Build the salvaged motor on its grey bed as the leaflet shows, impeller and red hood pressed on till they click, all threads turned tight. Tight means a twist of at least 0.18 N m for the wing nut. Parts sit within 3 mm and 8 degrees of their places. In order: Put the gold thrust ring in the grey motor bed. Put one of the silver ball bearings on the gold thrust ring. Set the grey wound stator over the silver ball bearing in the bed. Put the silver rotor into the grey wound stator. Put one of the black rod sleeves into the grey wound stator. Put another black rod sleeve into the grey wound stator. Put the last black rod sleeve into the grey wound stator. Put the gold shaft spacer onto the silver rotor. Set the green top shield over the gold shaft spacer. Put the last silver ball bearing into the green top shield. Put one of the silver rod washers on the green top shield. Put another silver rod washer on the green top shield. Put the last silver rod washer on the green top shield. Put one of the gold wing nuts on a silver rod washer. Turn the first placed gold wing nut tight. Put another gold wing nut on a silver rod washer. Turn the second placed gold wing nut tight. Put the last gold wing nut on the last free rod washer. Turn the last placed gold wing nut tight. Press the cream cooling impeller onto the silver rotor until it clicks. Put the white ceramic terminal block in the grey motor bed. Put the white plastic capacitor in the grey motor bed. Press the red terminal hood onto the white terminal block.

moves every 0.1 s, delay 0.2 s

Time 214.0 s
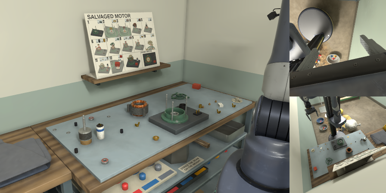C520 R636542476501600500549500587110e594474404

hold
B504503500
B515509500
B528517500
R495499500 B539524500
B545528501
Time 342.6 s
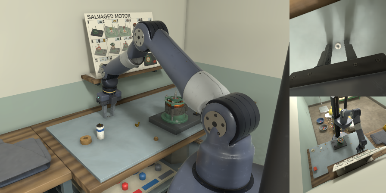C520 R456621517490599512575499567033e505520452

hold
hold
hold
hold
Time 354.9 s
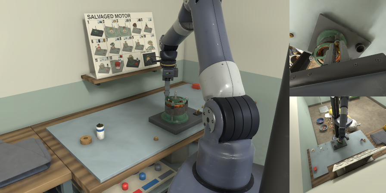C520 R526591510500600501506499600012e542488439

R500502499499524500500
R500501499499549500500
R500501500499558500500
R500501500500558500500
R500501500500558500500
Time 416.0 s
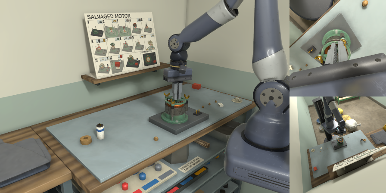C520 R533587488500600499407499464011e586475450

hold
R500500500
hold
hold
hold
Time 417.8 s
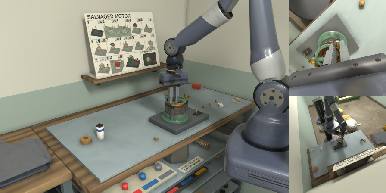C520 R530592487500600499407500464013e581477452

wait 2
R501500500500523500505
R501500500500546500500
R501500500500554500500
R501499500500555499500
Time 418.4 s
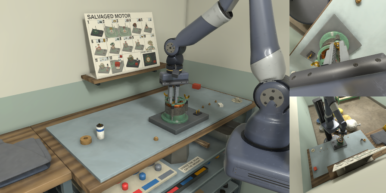C520 R530592487500600499401499486012e581477452

R501499500500554499500
R501500500500554500500
R501500500500554500500
R501500500499555500500
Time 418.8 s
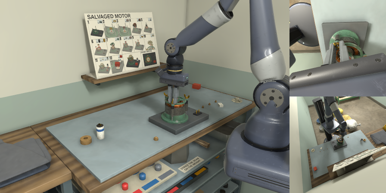C520 R530592487499600500422499563012e581477452

R501500500499555499500
R501500500499555499500
R501500500500555500500
R501500500500556500500
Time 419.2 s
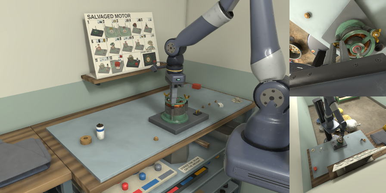C520 R530592487499600500493500600012e582477451

R501500500500556500500
R501500500499552500500
R501500500499534500500
hold
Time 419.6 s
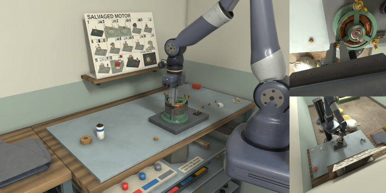C520 R530592487499600501567499574012e582477451

hold
hold
R501500500500525499500
R501500500500550499500
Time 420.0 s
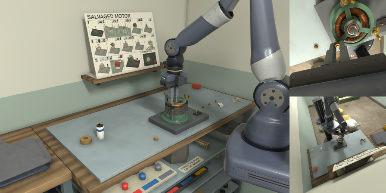C520 R530592487499600501580500560012e582477451

R501500500500558499500
R501500500500556500500
R501500500500536500500
hold
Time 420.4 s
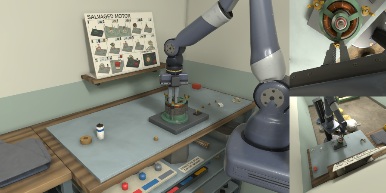C520 R530592487501600501600499497012e581477451

hold
R501500500499502500500
hold
hold
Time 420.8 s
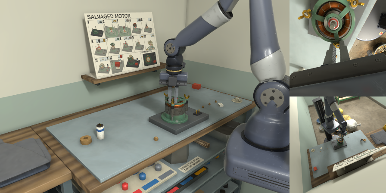C520 R530592487501600501597500478012e581477451

R501500500500526500500
R501500500500550500500
R501500500500559499500
R501500500500556499500
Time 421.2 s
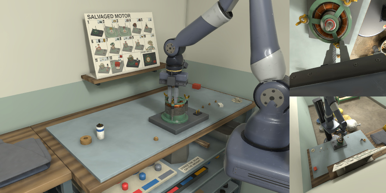C520 R530592487501600501589500454013e581477452

R501500500500536500505
R501500500500515500500
R501500500500505500505
hold
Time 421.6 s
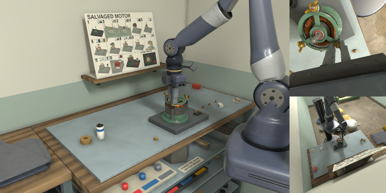C520 R530592487501600500547500412015e581477452

hold
hold
R501499500500502500520
hold
hold
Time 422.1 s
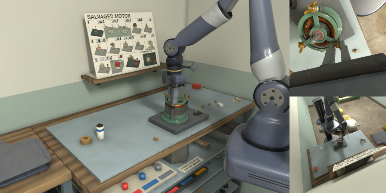C520 R530592487501600500546500411016e581477452

hold
hold
R501500500
hold
hold
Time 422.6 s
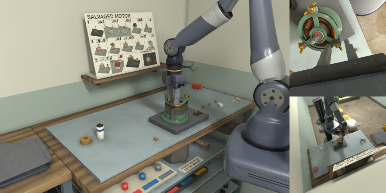C520 R530592487501600500544500410036e581477452

hold
R501483500
R503467502
R513463510500498500500
R525471519499497500500
R534488526500496500500
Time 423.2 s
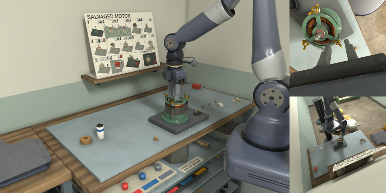C520 R531585488501600500544500410036e585475449

R539505530500495500500
R542514532500495500500
R541515532500495500500
R542515531500495500500
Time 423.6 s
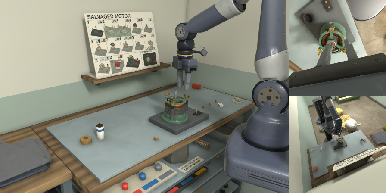C520 R544579498501600500550499413036e593474448

R542515531501495500500
R541515532501494500500
R541515532501494499500
R541515532501495499500
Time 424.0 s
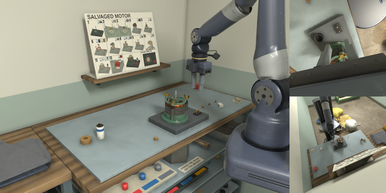C520 R562586511500600499556500417036e595475454

R541515531501495500500
R542516532500495500500
R542516532500495499500
R542516532501495499500
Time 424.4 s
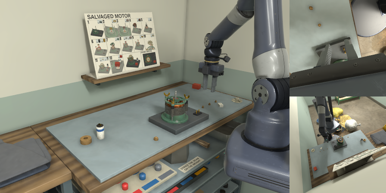C520 R580592525500600500562500422036e597477465

R541515531501495500500
R540515531501494500500
R541515532500494499500
R541515531500495499500
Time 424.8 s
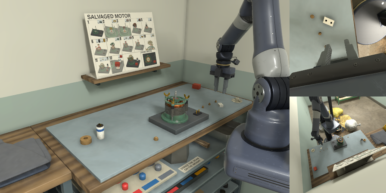C520 R598599538500600499568500427036e603483477

R541515531501495500500
R540515531501495500500
R539515530501495499500
R533515525500496499500
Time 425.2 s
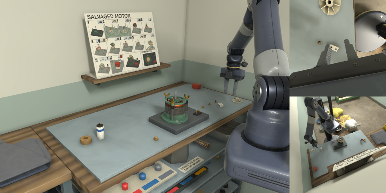C520 R616605552500600499574500433036e611491490

R525514518500497500500
R513509510
R504502503
hold
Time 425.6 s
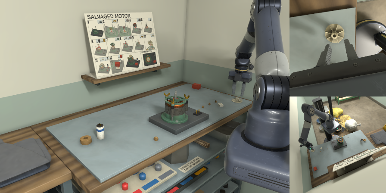C520 R630612563500600499578499437036e618500499

hold
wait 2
R499499499
hold
R499499499
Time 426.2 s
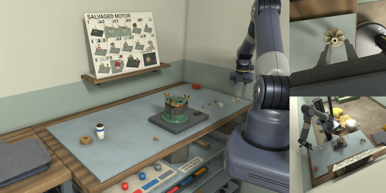C520 R631612564500600499578500438036e619501500

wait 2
R499506503501492500500
R499512506502485500500
R499514505501487499500
R499514502501493499500
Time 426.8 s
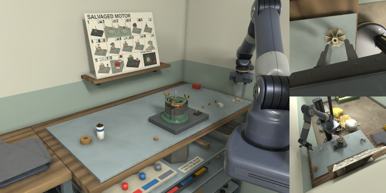C520 R631613564500600500581500441036e619501500

R499509501500497500500
hold
hold
R500499499501500500464
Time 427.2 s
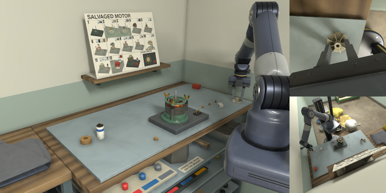C520 R631619566501600501588500452036e619505503

hold
R500499499
hold
hold
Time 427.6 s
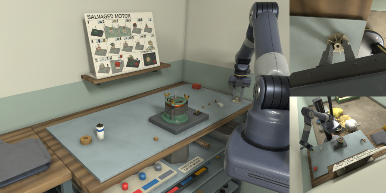C520 R631619566500600501588500453023e619505503

hold
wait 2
R489491492500498500500
R477482484500497500500
R467479477500496500500
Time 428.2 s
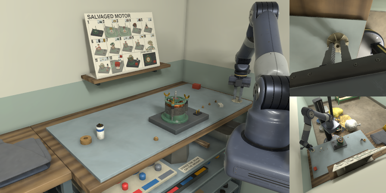C520 R631619566500600501588500453016e619505503

R463480473499495500500
R460480471499495500500
R460481472500494500500
R460481472500494500500
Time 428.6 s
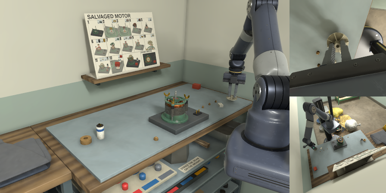C520 R618611557501600501591500458016e612495495

R461481472499495501500
R461481472499495501500
R460481472500494500500
R460481472500494500500
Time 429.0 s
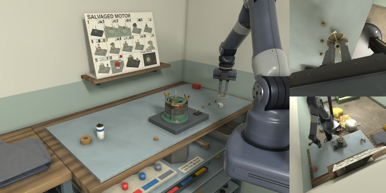C520 R601603545501600501594500466016e604486484

R461481473499495501500
R460481472499495501500
R460481472500495500500
R461481472500494500500
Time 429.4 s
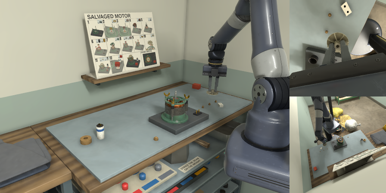C520 R583595533501600501596500474016e597480472

R461481472499494501500
R460481473499494501500
R460481473500495500500
R461482473500495500500
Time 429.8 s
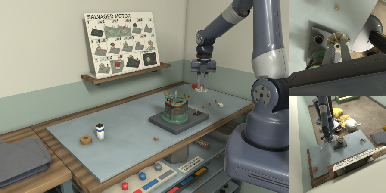C520 R566587521501600501598500482016e594476461

R460481472499494501500
R460481473499494501500
R462483475499495501500
R469491479499496500500
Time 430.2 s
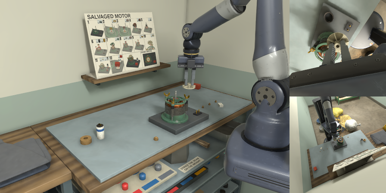C520 R549579509501600501600500490016e592475453

R478500485500497500500
R488503492
hold
hold
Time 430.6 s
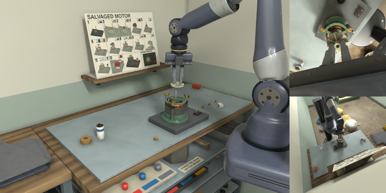C520 R535575500501600501600499497016e589475450

hold
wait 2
R501499501
R502499501
R502500501
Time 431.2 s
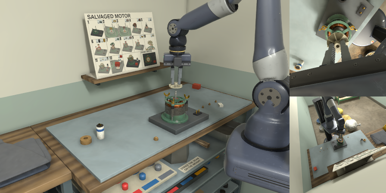C520 R534575499500600501600500497016e588475450

hold
hold
hold
R501506499
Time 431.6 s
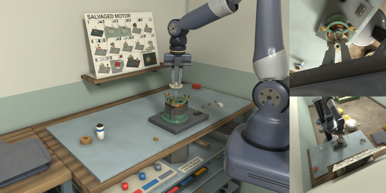C520 R534575500500600501600500497016e589475450

R501511499
R501511499
R501509499
R501508499
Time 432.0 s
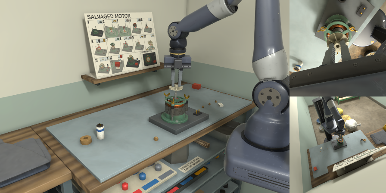C520 R534578500500600501600500497016e588475451

R501507500
R501508500
R501510500
R501510500
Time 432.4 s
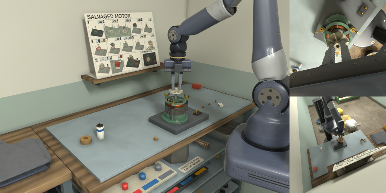C520 R535582499500600501600500497016e586476452

R501512500
R501512500
hold
hold
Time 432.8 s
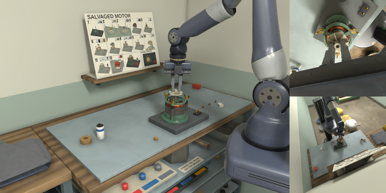C520 R534583500500600502600500497016e585476453

R501508499
R501504499
R501501500
R501498500
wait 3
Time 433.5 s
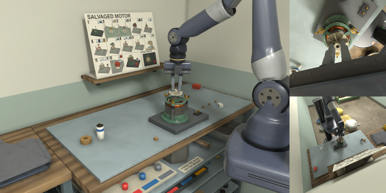C520 R534583499500600501600500497016e586476453

R501499500500500500512
hold
R501500500
hold
hold
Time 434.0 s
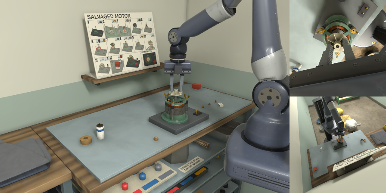C520 R535583499500600502600500497028e586476453

hold
R502484500
R505471503
R519478513500499500500
R533494524500499500503
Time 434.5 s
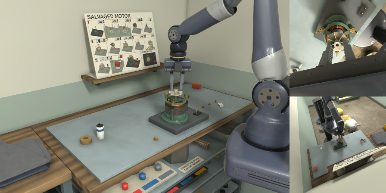C520 R535579500500600502600500497028e587476452

R541503530500499500500
R542506530500499500500
R541507529500499500500
R541507529500498500500
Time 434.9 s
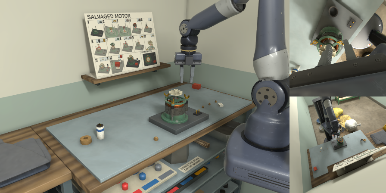C520 R549576510500600501600500498031e592474451

R541510529
R540514529501499499500
R536522526501499499503
R534529524
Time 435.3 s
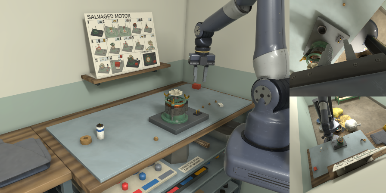C520 R567580522499600501600501500031e596475457

R533533524500498500500
R532532523
R533532523501499499500
R532532523501499499503
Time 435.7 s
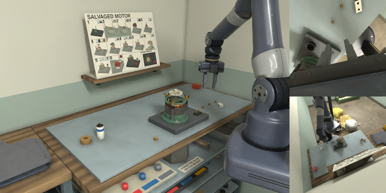C520 R582593533499600500600501503034e597479469

R532532522501498500500
R531532522
R526528518
R518522513
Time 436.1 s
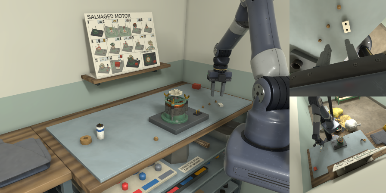C520 R596607543499600501600501505037e601486483

R509513506
hold
hold
R500499499
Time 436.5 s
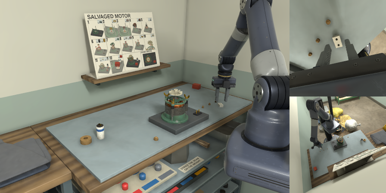C520 R602615548499600501600501505037e604492492

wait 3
R499500498
hold
hold
R500499500
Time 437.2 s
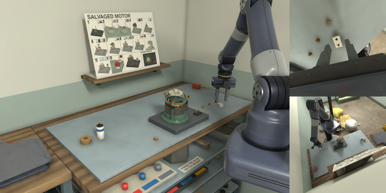C520 R602615548499600501600501505037e604492492

hold
R500503500500499499500
R500509500
R500513500
R500513500
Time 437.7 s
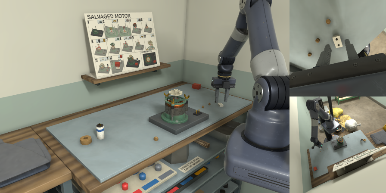C520 R602616548500600501600500506037e604493492

R500510500
hold
R500501500
R500500499500500500462
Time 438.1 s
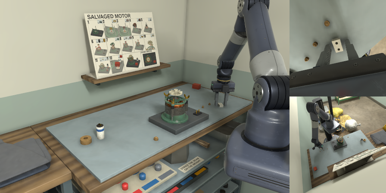C520 R602621548500600501600500506037e604496496

hold
hold
hold
hold
